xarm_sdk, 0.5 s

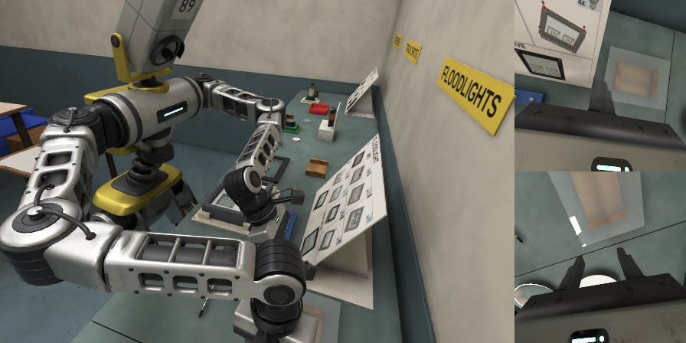R 549 -330 90, 4 1 -100, 100 -1 4, 60. L 512 -127 99, 57 5 -82, 9 -100 0, 0. Base. Camera 601 -545 566, -34 79 -50, 91 42 4
right.set_servo_cartesian([549.1, -329.8, 90.4, 177.9, -0.4, 89.7])
right.set_gripper_position(462)
left.set_servo_cartesian([512.4, -127.0, 99.1, -179.9, -34.8, 5.2])
left.set_gripper_position(0)
base.move(0.0, 0.0, 0.0)

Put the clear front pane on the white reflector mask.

right.set_servo_cartesian([556.0, -333.6, 78.4, 180.0, -0.1, 95.0])
left.set_servo_cartesian([512.3, -127.0, 99.1, -179.9, -34.8, 5.2])
left.set_gripper_position(5)
base.move(-0.2, 0.0, 0.0)
